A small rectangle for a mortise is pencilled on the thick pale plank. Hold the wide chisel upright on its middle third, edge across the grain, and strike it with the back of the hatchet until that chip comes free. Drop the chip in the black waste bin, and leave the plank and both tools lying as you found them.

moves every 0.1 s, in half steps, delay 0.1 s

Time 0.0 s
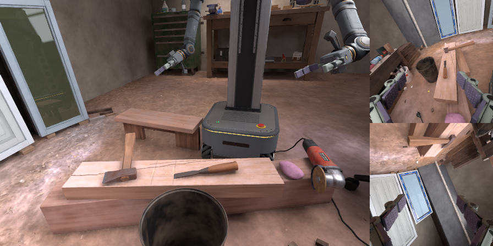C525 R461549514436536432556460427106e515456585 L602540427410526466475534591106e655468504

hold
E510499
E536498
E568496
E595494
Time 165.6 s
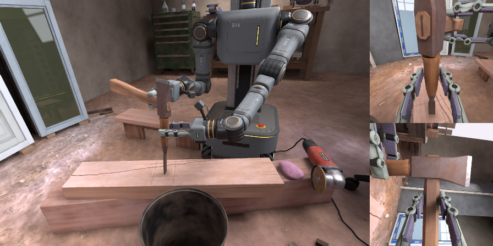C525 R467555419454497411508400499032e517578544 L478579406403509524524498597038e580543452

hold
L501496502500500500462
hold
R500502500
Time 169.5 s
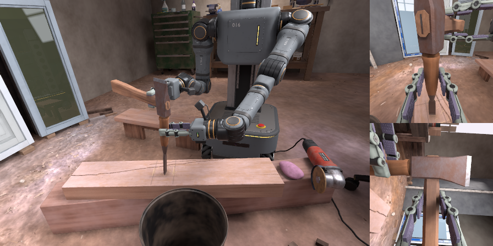C525 R467544420453498412496400504032e515578542 L478579406403509524524499597031e580543452

R516254515443496470500
R515294508452496478500 L503500503
R512340505463498485500
R510392502475498490500
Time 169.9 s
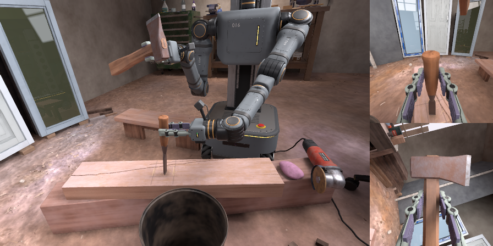C525 R469509422453481414481407531032e514577525 L478579406403509524524499597031e580543452

R500540500508500506500
R489702496542502527500
R481846485582506548500
R482898476602506560500
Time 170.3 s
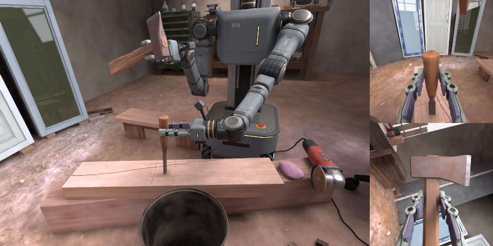C525 R468530420453490412491402516032e513578537 L478579406403509524524499597031e580543452

R494718490559504531500
R508456512486498491500
R512298526452494463500
R514228522439494463500
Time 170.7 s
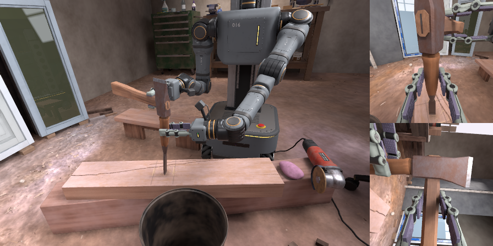C525 R467545420453497412497400505032e516578542 L478579406403509524524499597031e580543451

R516252515447494469500
R515296508456496477500
R511338504464498483500
R510382505472498490500
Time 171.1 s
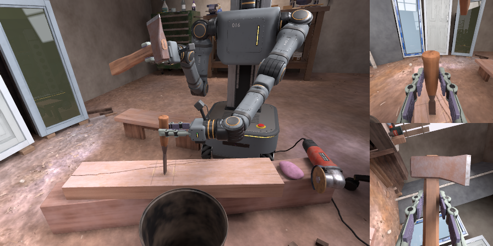C525 R469509422453482414481407530032e513577525 L478579406403509524524499597031e580543452

R500524500504500505500
R490688498539502524500
R481836485578506547500
R481904475602506560500
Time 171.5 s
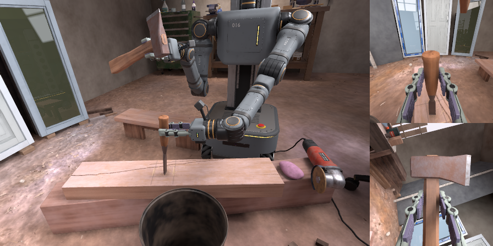C525 R468528421453489412490402517032e513578536 L478579406403509524524499597031e580543452

R494744487563504536500
R506482510493498492500
R512308526451494465500
R513234524437494462500
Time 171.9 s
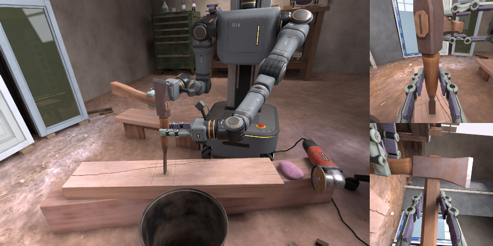C525 R467546420453498412498400503032e516578542 L478579406403509524524499597031e580543451

R517246517444494469500
R515292508455496476500
R512334505463498482500
R511376504473498487500
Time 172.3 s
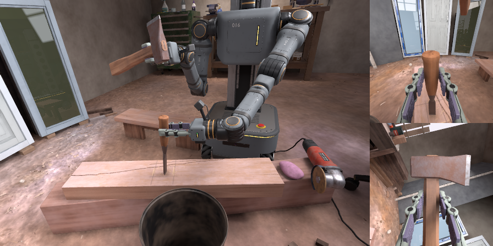C525 R469510422453482414481406530032e513577526 L478579406403509524524499597031e580543452

R501508502500500503500
R492672497534502524500
R483824486573504545500
R481904475602506560500
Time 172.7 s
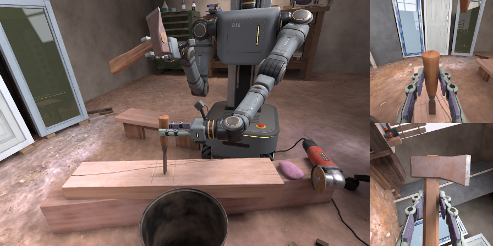C525 R468527421453488412489402519032e513578536 L478579406403509524524499597031e580543452

R491764487571504539500
R505504509500500497500
R511358525462496472500
R507350520462496475500
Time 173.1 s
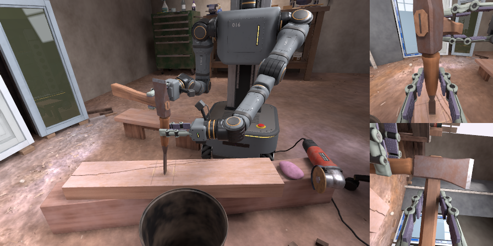C525 R467549420453499412499400501032e516578543 L478579406403509524524499597031e580543451

R506402513
hold
hold
hold
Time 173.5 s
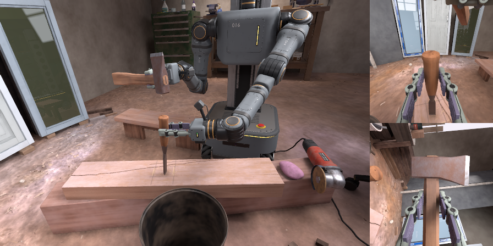C525 R468537421454494412493401510032e513578542 L478579406403509524524499597031e580543451

hold
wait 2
R503492500
hold
hold
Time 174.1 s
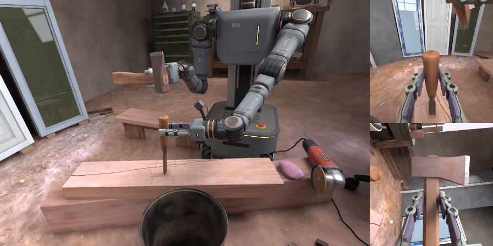C525 R468537421454494412493401510032e513578541 L478579406403509524524499597031e580543451

hold
R503488500496500501500
R506458500487500498500
R510414502478500493500
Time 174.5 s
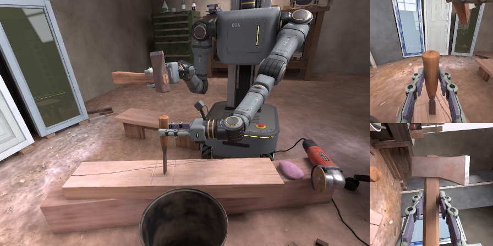C525 R468536421454493412492401512032e514578541 L478579406403509524524499597031e580543452

R515356502467498486500
R520316504459496483500
R520316504459496483500
R515368505468498488500
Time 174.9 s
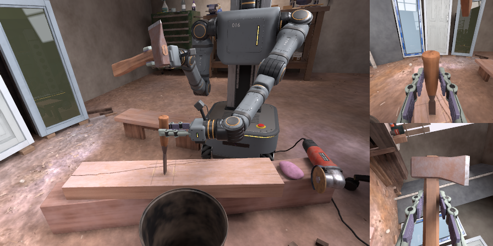C525 R470515421453482413485405528032e516578532 L478579406403509524524499597031e580543452

R503536500505500506500
R490718495546504526500
R479864481588506546500
R480884477601506552500
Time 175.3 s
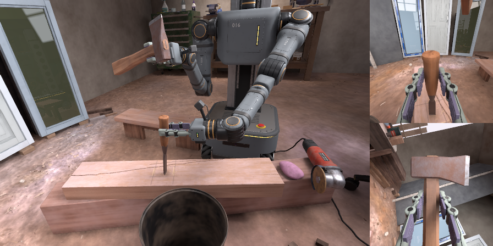C525 R469532420453489412493401515032e518578537 L478579406403509524524499597031e580543452

R493670495548502522500
R509412516476498484500
R514282525446496465500
R517224520434494467500
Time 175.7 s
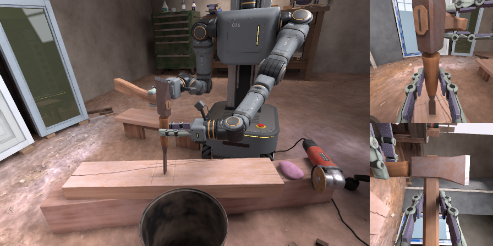C525 R469542420453494412496400509032e519578541 L478579406403509524524499597031e580543451

R516264515448496474500
R512306508456496480500
R511346504464498486500
hold
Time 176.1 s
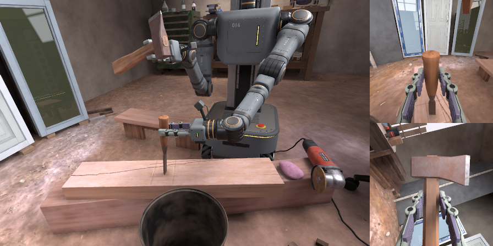C525 R471511422453480414483407531032e519578528 L478579406403509524524499597031e580543452

R499564498514500509500
R488732495551502528500
R479870481590506546500
R480884477603506551500
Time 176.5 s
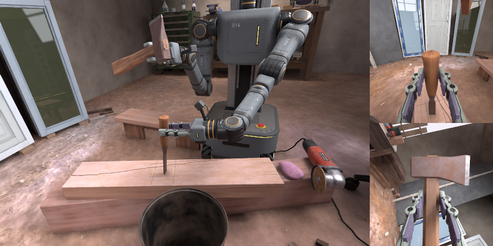C525 R470524421454485413489403522032e518578529 L478579406403509524524499597031e580543452

R493670495547504520500
R509410516474498485500
R512282526446494465500
R517224520433494468500
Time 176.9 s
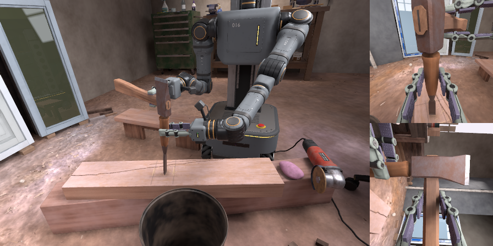C525 R469542420453496412495400507032e518578541 L478579406403509524524499597031e580543451

R517262514444496475500
R515304508453498480500
R512346505464498486500
hold
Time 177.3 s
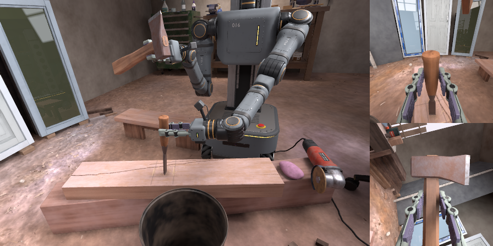C525 R471508422452479415481407533032e520577523 L478579406403509524524499597031e580543452

R499564498512500511500
R486730493551502528500
R479868481590506546500
R480882477603506551500
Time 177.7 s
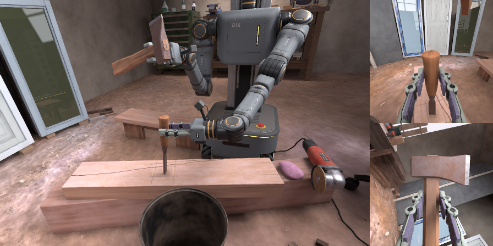C525 R469532420453490412493401515032e518578537 L478579406403509524524499597031e580543452

R495668494545504522500
R509410516474498485500
R514282525446494465500
R516224521434494467500
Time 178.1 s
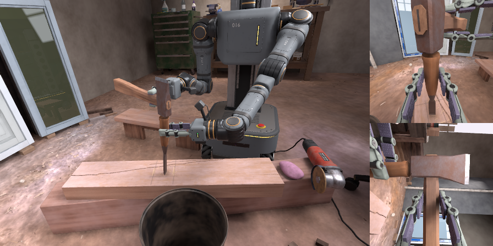C525 R468549420452498412498400503032e520578542 L478579406403509524524499597031e580543452

R517264514448496474500
R514306507456498480500
R512346505464498486500
R508406503
